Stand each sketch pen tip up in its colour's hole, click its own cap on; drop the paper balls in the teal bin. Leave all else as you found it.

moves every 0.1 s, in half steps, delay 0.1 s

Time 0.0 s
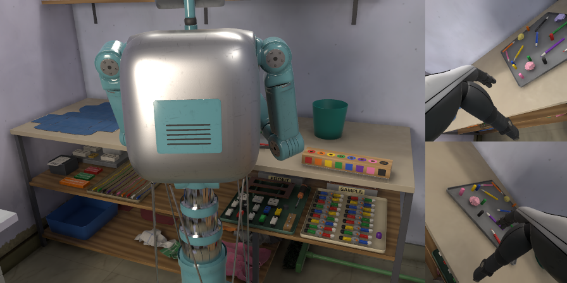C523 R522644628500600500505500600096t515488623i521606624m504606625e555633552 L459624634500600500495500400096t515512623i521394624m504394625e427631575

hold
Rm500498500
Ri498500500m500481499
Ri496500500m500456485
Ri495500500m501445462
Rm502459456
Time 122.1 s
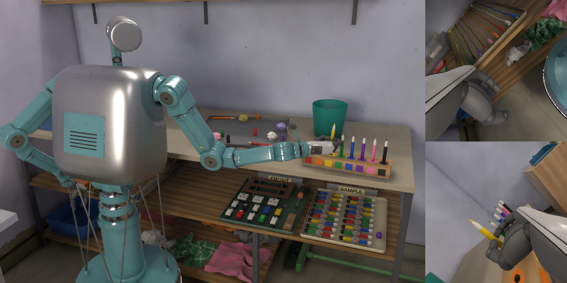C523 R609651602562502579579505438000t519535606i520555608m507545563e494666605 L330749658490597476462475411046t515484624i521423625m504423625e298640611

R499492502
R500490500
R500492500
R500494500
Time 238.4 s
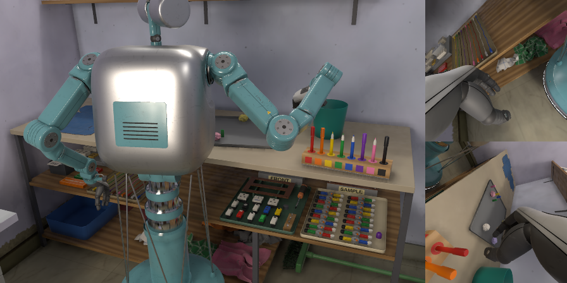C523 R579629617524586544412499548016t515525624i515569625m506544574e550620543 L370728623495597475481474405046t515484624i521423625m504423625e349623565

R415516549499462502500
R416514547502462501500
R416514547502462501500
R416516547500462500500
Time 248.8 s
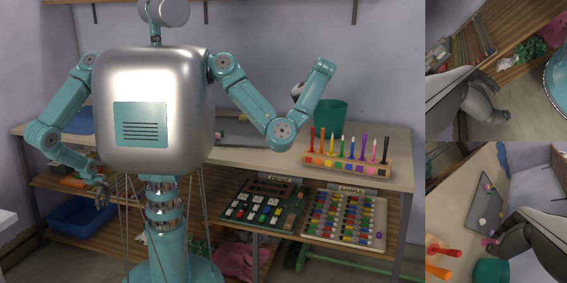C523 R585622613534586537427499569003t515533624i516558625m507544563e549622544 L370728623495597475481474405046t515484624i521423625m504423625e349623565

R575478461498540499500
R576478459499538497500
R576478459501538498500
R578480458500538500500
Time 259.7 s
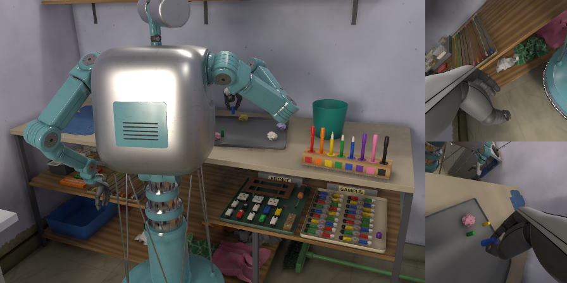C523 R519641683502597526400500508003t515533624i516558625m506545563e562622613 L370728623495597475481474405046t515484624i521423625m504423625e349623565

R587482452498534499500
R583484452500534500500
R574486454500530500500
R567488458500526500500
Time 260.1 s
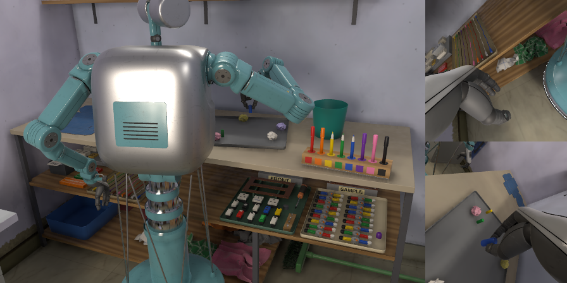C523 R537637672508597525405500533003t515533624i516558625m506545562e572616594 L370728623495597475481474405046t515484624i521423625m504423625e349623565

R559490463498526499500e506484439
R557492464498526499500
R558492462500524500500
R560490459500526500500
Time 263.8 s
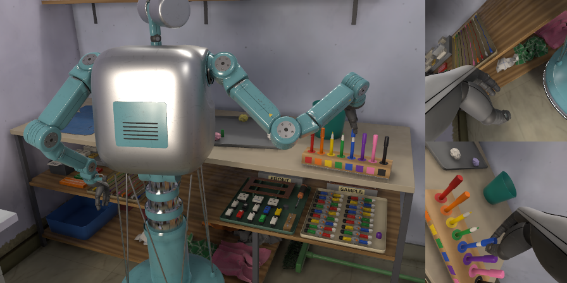C523 R624638592525597497514500599003t515533624i516558625m506545562e553623549 L370728623495597475481474405046t515484624i521423625m504423625e349623565

R500516500t500499500i500501500
R500512500t500498500i500502500
Rt500498500i500502500
Rt500495500i499506500m500500502
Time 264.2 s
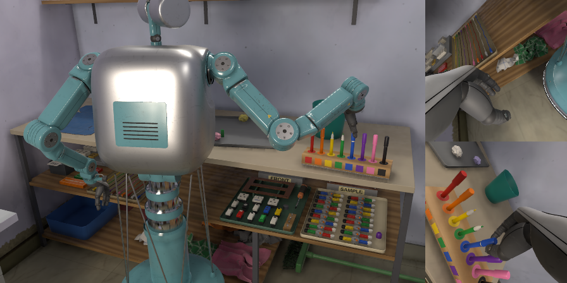C523 R624641592525597497514500599007t515531624i516560625m506545562e552624549 L370728623495597475481474405046t515484624i521423625m504423625e349623565

Rt500497500
Rm500499507
Ri500501500m500499504
Rm500499507
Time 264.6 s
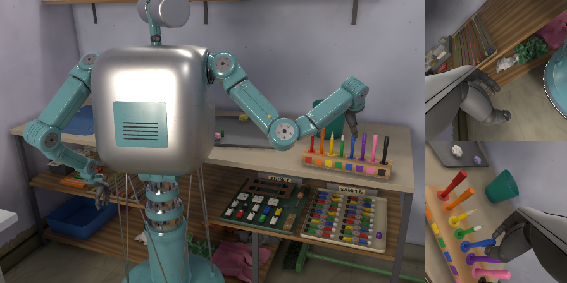C523 R624641592525597497514500599012t515528624i515566626m506544567e552624549 L370728623495597475481474405046t515484624i521423625m504423625e349623565

R500496500t500498500i500502500m500500505
R496476502t500497500i500503500m500500505
R490454508500498500500
R472448527499488497500m500500502
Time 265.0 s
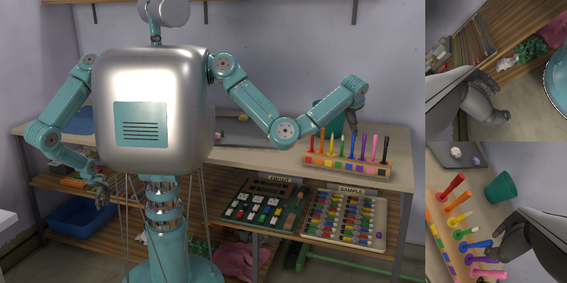C523 R623636593525597497513499599016t515525624i515569626m507544573e553622549 L370728623495597475481474405046t515484624i521423625m504423625e349623565

R454454549499476497500
R438470565499470497500
R431486573501468498500
R427496575501464498500
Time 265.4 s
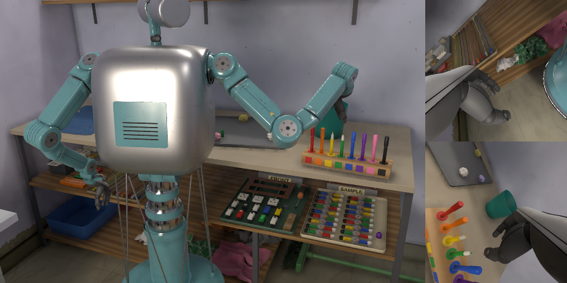C523 R613629604528596501496500600016t515525624i515569626m507543574e554622549 L370728623495597475481474405046t515484624i521423625m504423625e349623565

R425500574502464497500
R427502571502464497500
R428504569502462497500
R430504566502462497500
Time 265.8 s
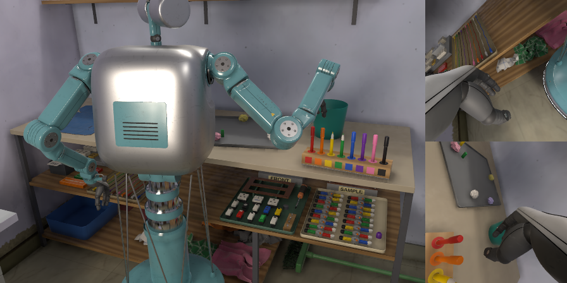C523 R597629620529595509470500595016t515525624i515569626m507543574e554624552 L370728623495597475481474405046t515484624i521423625m504423625e349623565

R431506564501464498500
R433506562503464499500
R431506561504464498500
R431506557504464498500
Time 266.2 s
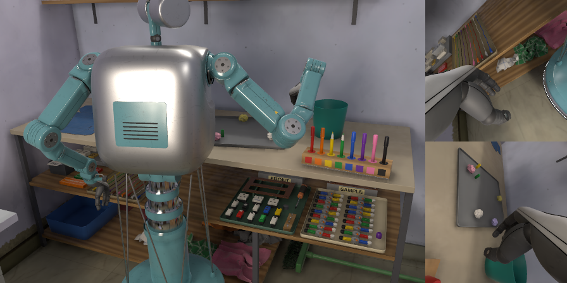C523 R582631634528594518445500584016t515525624i515569626m507543574e557624556 L370728623495597475481474405046t515484624i521423625m504423625e349623565

R432504555504462498500
R430506554504462498500
R430506554504464498500
R431506549504464498500
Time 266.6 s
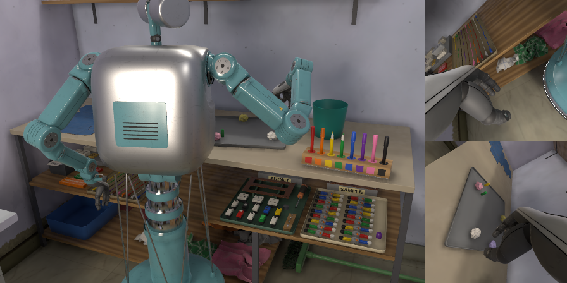C523 R567632647524593527424500565016t515525624i515569626m507543574e561623561 L370728623495597475481474405046t515484624i521423625m504423625e349623565

R429506548504464498500
R427506547504464500500
R428506546504464500500e522490548
R429508544504464500500
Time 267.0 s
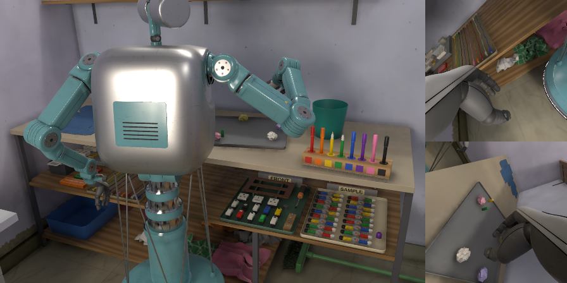C523 R551633658517592535410500543016t515525624i515569626m507543574e567619569 L370728623495597475481474405046t515484624i521423625m504423625e349623565

R429506544504464500500
R431506541504466500500
R432508539504468500500
R427508540504466500500
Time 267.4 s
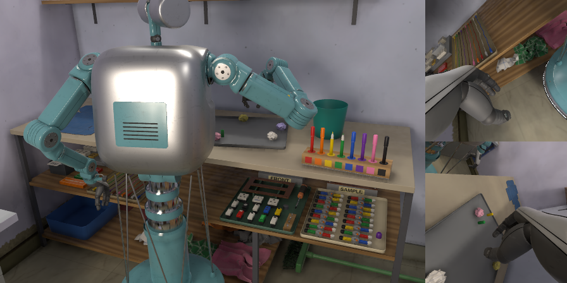C523 R536635667508591540402500518016t515525624i515569626m507543574e571617581 L370728623495597475481474405046t515484624i521423625m504423625e349623565

R423508543504464500500e480526581
R422510542504464500500e469534584
R417512541504464500500
R415516540504464500500
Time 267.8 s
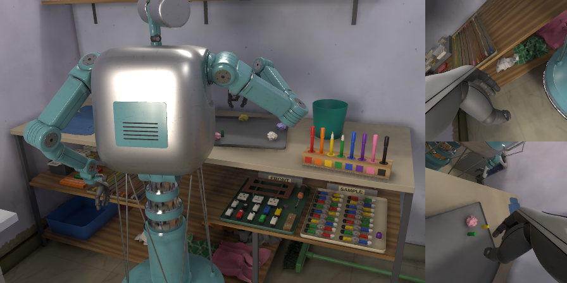C523 R517637677495590544401500488016t515525624i515569626m507543574e566622603 L370728623495597475481474405046t515484624i521423625m504423625e349623565

R414518542506464501500
R413524541505464503500
R413530541503464502500
R419542538503466502500
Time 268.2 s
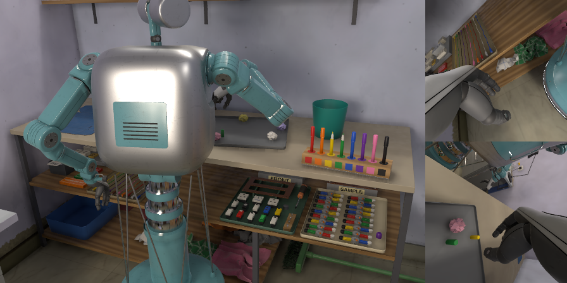C523 R497642686482588544408500462016t515525624i515569626m507543574e554627620 L370728623495597475481474405046t515484624i521423625m504423625e349623565

R427552533503468502500
R446560524503472502500
R467562515503478502500
R486556508502486501500
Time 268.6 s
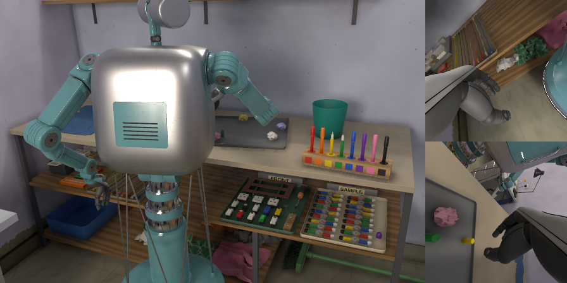C523 R485653692473587541417500445016t515525624i515569626m507543574e546629627 L370728623495597475481474405046t515484624i521423625m504423625e349623565

R493546503502492501500
R497526501
hold
hold
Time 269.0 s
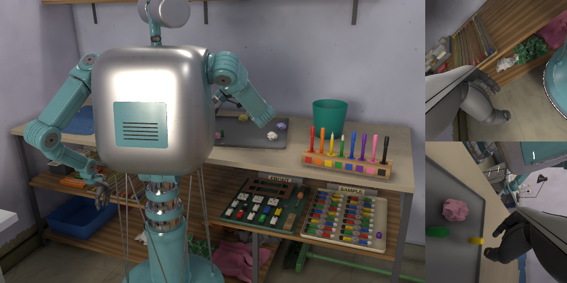C523 R484661692470586540420500440016t515525624i515569626m507543574e543631627 L370728623495597475481474405046t515484624i521423625m504423625e349623565

hold
hold
R502514501
R502530501498500499500
R500534500
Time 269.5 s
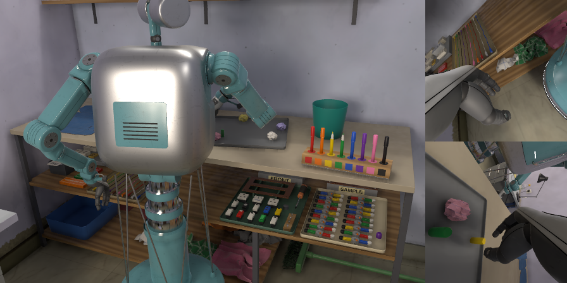C523 R484663692470587540420500440016t515525624i515569626m507543574e542631627 L370728623495597475481474405046t515484624i521423625m504423625e349623565

R500530500t500502500i500496500
R502524501t500504500i500494500
R500518500i500494500
R500510500t500504501i500494500
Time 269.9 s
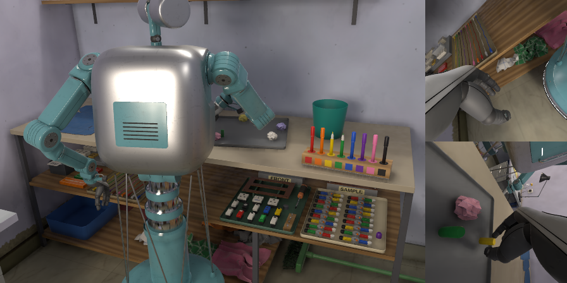C523 R484669692470587540420500440012t515527624i515565626m507543574e541633626 L370728623495597475481474405046t515484624i521423625m504423625e349623565

R500506500t500503500i501494500
Rt500504500i501494500
R500500500t500505500i501494500
Rt500501500i500498500
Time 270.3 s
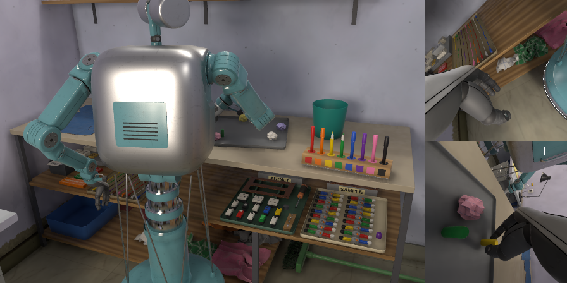C523 R484670692470587540420500440005t515531625i516559626m507544574e541633626 L370728623495597475481474405046t515484624i521423625m504423625e349623565

Rt500504499i500495498m500500499
Rt501508497i501491496m500500497
Rt501511497i502489496
Rm500500497
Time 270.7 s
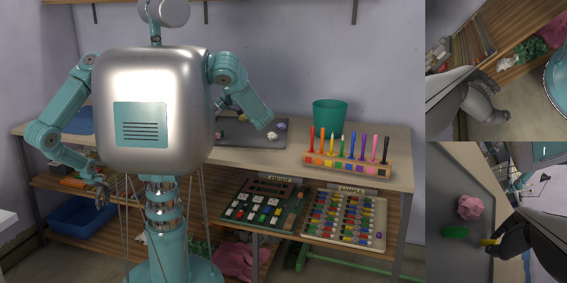C523 R484670692470587540420500440004t515532624i516557625m507544572e541633626 L370728623495597475481474405046t515484624i521423625m504423625e349623565

Rt501511497m500500497
R500496500m500500497
R504474498i502489496m500500497
R510450494500504500500
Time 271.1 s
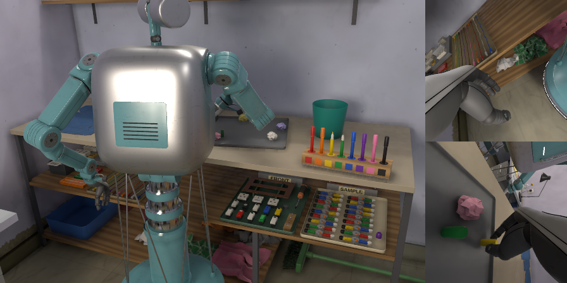C523 R484668692470587540420500440003t515532624i516557626m507544569e542632626 L370728623495597475481474405046t515484624i521423625m504423625e349623565

R532438486500514500500m500500497
R555434475500524500500
R574440465500530500500m500500497
R584450461500532500500
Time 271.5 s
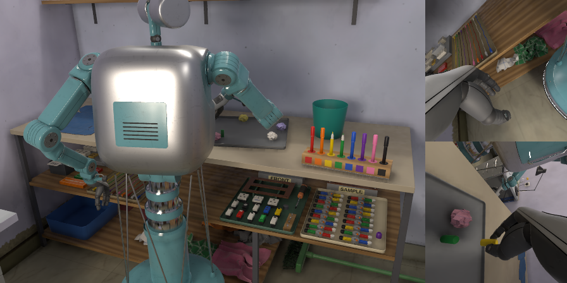C523 R493656689476587544413500451003t515532624i517557625m507544566e548631622 L370728623495597475481474405046t515484624i521423625m504423625e349623565

R588458457500534500500m500501498
R589462456499536502500e556478415
R589466456499538502500e549472410
R587468456500538500500e547464409
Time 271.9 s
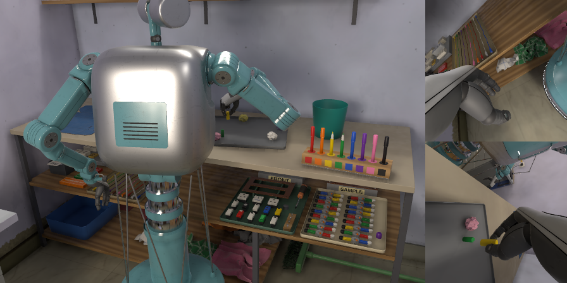C523 R515646678489587549402500479004t515532624i517557625m507545564e564625600 L370728623495597475481474405046t515484624i521423625m504423625e349623565

R583470459500536500500e541460412
R576472459500534500500e531460416
R568476461500532500500e520464423
R561478464500530500500e509476431
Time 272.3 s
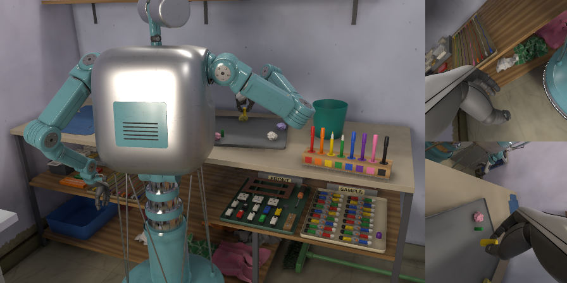C523 R530640670501587550400500502004t515532624i517557625m507545564e571618586 L370728623495597475481474405046t515484624i521423625m504423625e349623565

R558480465500528500500e498488438
R559480463498528499500e487500443
R561478460498530499500
R564476455500534500500
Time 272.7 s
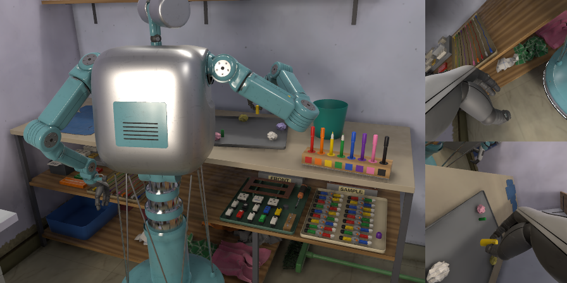C523 R544635662511587548403500524004t515532624i517557625m507545564e570615571 L370728623495597475482474405046t515484624i521423625m504423625e349623565

R569476451500536500500
R571474447498538499500
R571474444498538499500
R569474443501538498500
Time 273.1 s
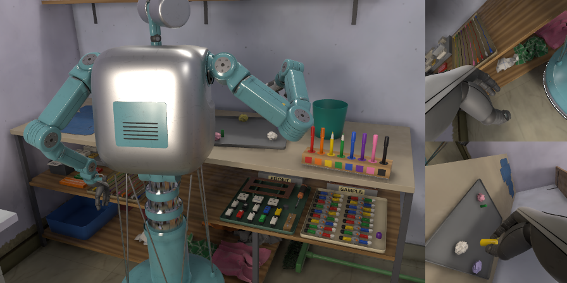C523 R559630651524587543413499549004t515532624i517557625m507545564e564619560 L370728623495597475481474405046t515484624i521423625m504423625e349623565

R568474441501538498500
R567474438498540499500
R569474436498540499500
R569476436500538500500
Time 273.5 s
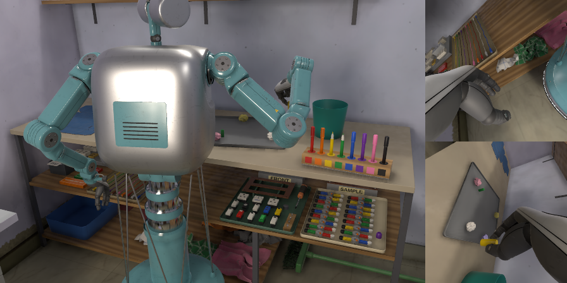C523 R574624637536587535430500572004t515532624i517557625m507545564e557622552 L370728623495597475481474405046t515484624i521423625m504423625e349623565

R569478432500538500500
R569480427500538500500
R570484425500538500500
R571490424498536499500
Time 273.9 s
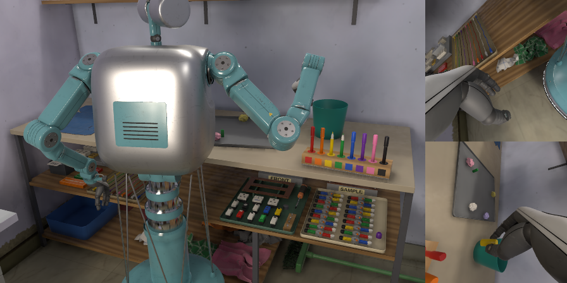C523 R591619619544587523456499590004t515532624i517557625m507545564e551622546 L370728623495597475481474405046t515484624i521423625m504423625e349623565

R568502424498536499500t502511497i501490497m500500499
R564520429498534499500
R549540445498528499500
R533554464500524500500
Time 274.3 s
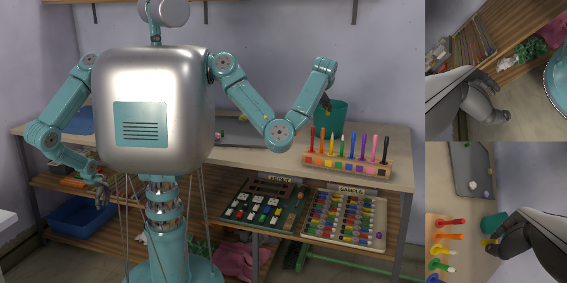C523 R604622605548587512477499597004t516533624i516557626m507545563e547623543 L370728623495597475481474405046t515484624i521423625m504423625e349623565

R517556482500516500500
R506546494498510499500
R500526500
hold
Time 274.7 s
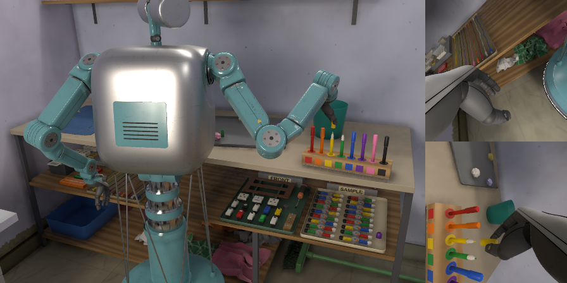C523 R607632601549587506488500599004t516533624i516557626m507545563e541628543 L370728623495597475481474405046t515484624i521423625m504423625e349623565

hold
hold
R498504499
R498510499
R498514499
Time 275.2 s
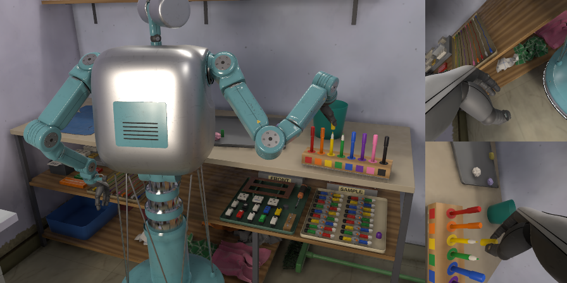C523 R607633601549587506488500599004t516533624i516557626m507545563e540628543 L370728623495597475481474405046t515484624i521423625m504423625e349623565

R500518500
R500520500
R500522500t500507498i501492497
R500522500t500503499i500497499
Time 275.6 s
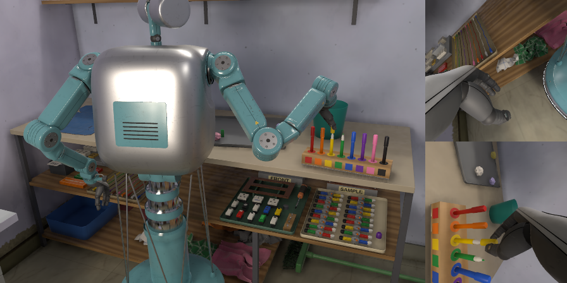C523 R607637601549587506488500599004t516533624i516557626m507545563e538629543 L370728623495597475481474405046t515484624i521423625m504423625e349623565

R500520500t500499500i500501500
R500516500t500499500i500501500
R500512500t500498500i500502500
Rt500498500i500502500
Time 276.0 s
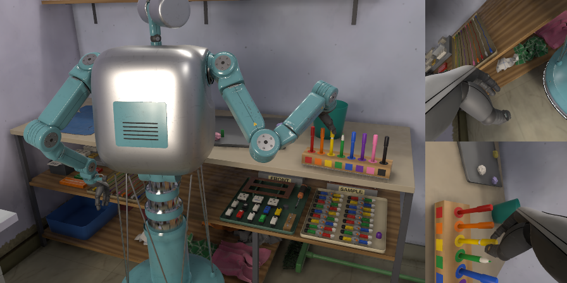C523 R607641601549587506488500599006t516531624i516559626m507545563e536631543 L370728623495597475481474405046t515484624i521423625m504423625e349623565

Rt500495500i499507500m500500502
hold
Rt499498500m500499507
Rt499501500m500499504
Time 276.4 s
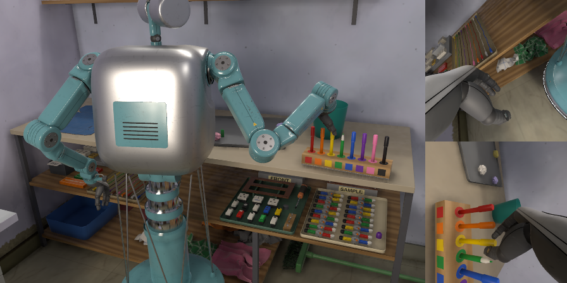C523 R607642601549587506488500599014t516526624i515565626m507545565e535631543 L370728623495597475481474405046t515484624i521423625m504423625e349623565

Rm499499507
R500496500t500499500i500501499m499500505
R498474503t500497500i500502499m500500505
R494454510499498502500
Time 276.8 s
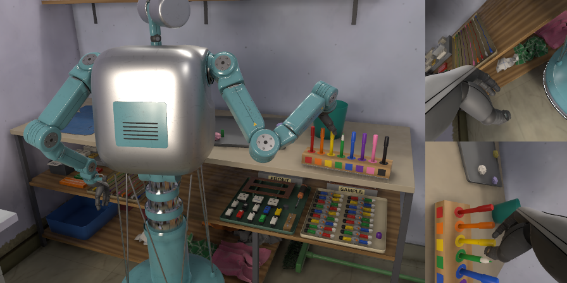C523 R606641601549587506488500599013t515527624i515567625m506543572e535631543 L370728623495597475481474405046t515484624i521423625m504423625e349623565

R475454534498486508500
R457464560499474513500
R448482576498470515500
R443500580495468516500
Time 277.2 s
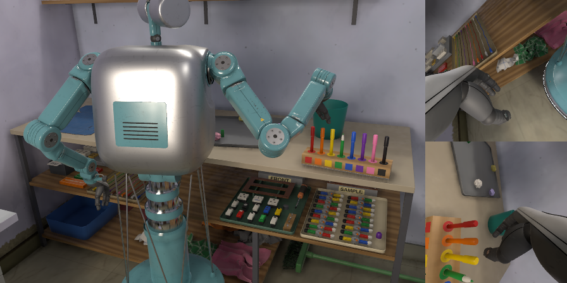C523 R600632611543590511475500597017t515524624i515568625m507543574e543627544 L370728623495597475481474405046t515484624i521423625m504423625e349623565

R440508581494466518500
R440512581495466516500
R436514580494466515500
R433516581492466514500
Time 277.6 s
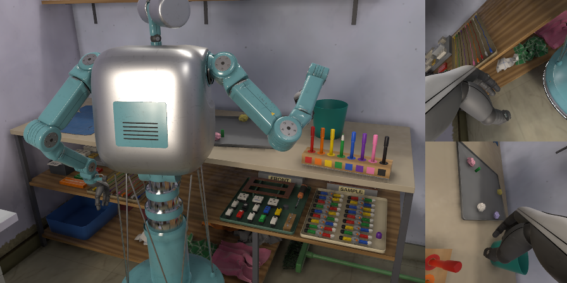C523 R586634628528595515452500588017t515524624i515569625m507543574e553624550 L370728623495597475481474405046t515484624i521423625m504423625e349623565

R431516580492466514500
R429518576492468514500
R426518572490472513500
R426516570491474511500e539480560
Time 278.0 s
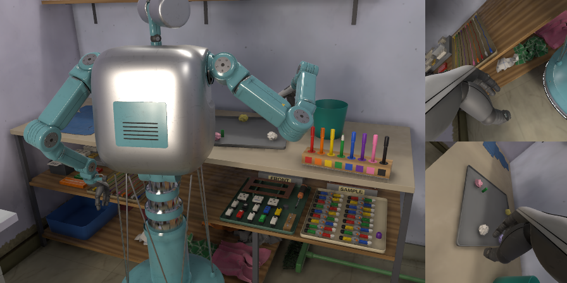C523 R571638645515598513432501574017t515524624i515569625m507543574e563619560 L370728623495597475481474405046t515484624i521423625m504423625e349623565

R430516563495476509500e532482559
R432516555496480507500
R436514548496484507500
R438512545496484507500
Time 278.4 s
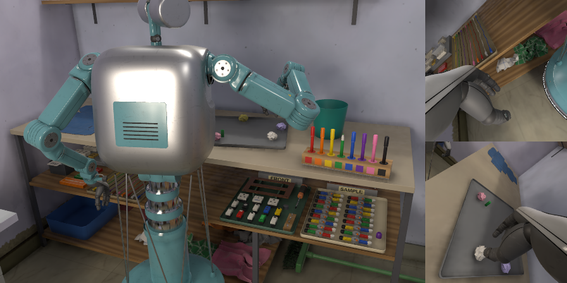C523 R555642658508599509421501561017t515524624i515569625m507544574e571614572 L370728623495597475481474405046t515484624i521423625m504423625e349623565

R439512543497486505500
R435512543495488504500
R426516546495486504500
R415518549495486504500e471544580
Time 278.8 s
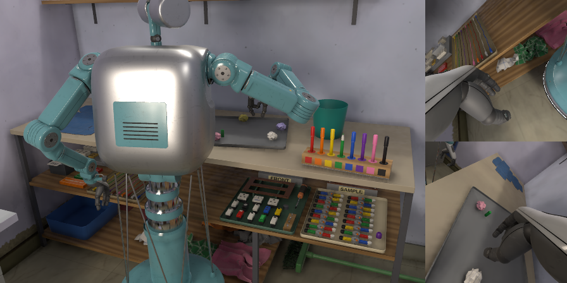C523 R541644667504600505415501553017t515524624i515569625m507543574e574612584 L370728623495597475481474405046t515484624i521423625m504423625e349623565

R407520550495486504500e460550583
R406522549496488502500e455546580
R407524547496490502500
R409526543498492503500
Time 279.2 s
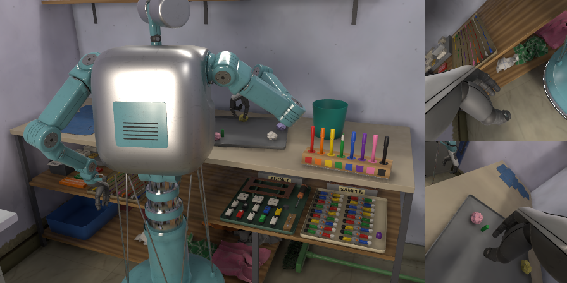C523 R521649677502600502410501544017t515524624i515569625m507543574e566622603 L370728623495597475481474405046t515484624i521423625m504423625e349623565

R420530536498492503500
R437534528499494502500
R461538519
R481538508
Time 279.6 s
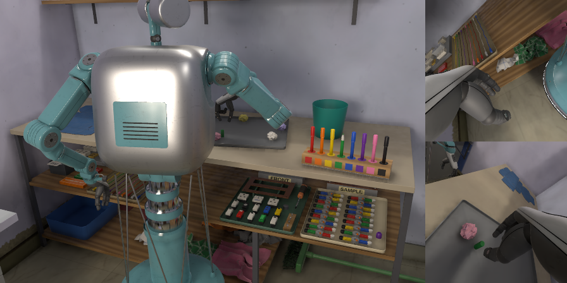C523 R506656685500600500408500540017t515524624i515569625m507543574e556628615 L370728623495597475481474405046t515484624i521423625m504423625e349623565

R495524501
hold
hold
R500500500
R500502500500498500500
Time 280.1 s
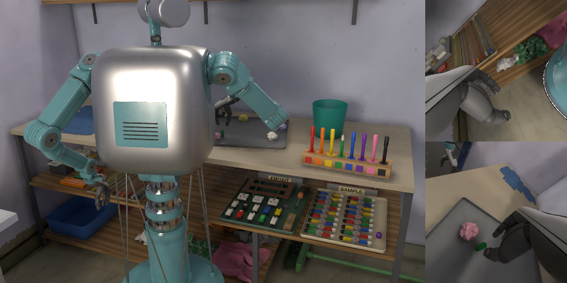C523 R504660685500600500408500540017t515524624i515569625m507543574e554630615 L370728623495597475481474405046t515484624i521423625m504423625e349623565

R500516500
R499530497497498501500
R499536497
R500534500500500500500t500504500i500498500
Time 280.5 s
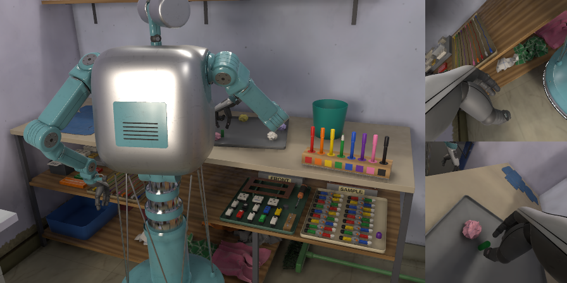C523 R504665685500600499408500538017t515524624i515569625m507543574e553631614 L370728623495597475481474405046t515484624i521423625m504423625e349623565

R500526500t500506500i500496500
R500516500t500506500
R500510500t500505500i500496500
R500506500t500504500i500496500
